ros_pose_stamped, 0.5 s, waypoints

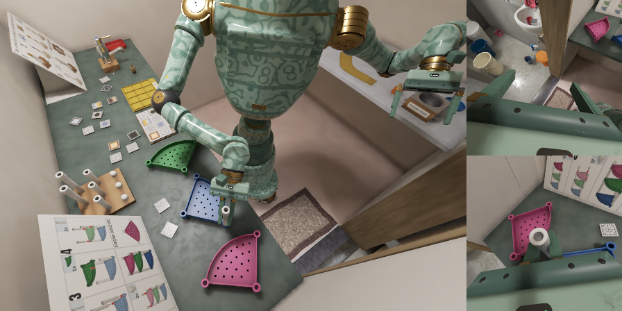R 613 -62 123, 80 -3 -61, -4 -100 0, 16. L 307 442 340, 74 -8 -67, -36 -89 -29, 110. Base. Camera 803 -25 754, -56 -6 -83, -15 99 3
right_pose: {position: {x: 0.6133, y: -0.0617, z: 0.1229}, orientation: {x: 0.896, y: -0.017, z: 0.444, w: 0.007}}
right_gripper: {position: 0.0165}
left_pose: {position: {x: 0.3069, y: 0.4421, z: 0.3395}, orientation: {x: -0.884, y: 0.230, z: -0.403, w: 0.062}}
left_gripper: {position: 0.1100}
base: {forward: 0.0000, left: 0.0000, turn_left: 0.000}

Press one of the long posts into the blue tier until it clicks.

right_pose: {position: {x: 0.6123, y: -0.0612, z: 0.1072}, orientation: {x: 0.895, y: -0.018, z: 0.446, w: 0.004}}
right_gripper: {position: 0.0000}
left_pose: {position: {x: 0.3070, y: 0.4420, z: 0.3397}, orientation: {x: -0.884, y: 0.230, z: -0.403, w: 0.062}}
base: {forward: -0.0002, left: 0.0000, turn_left: 0.001}
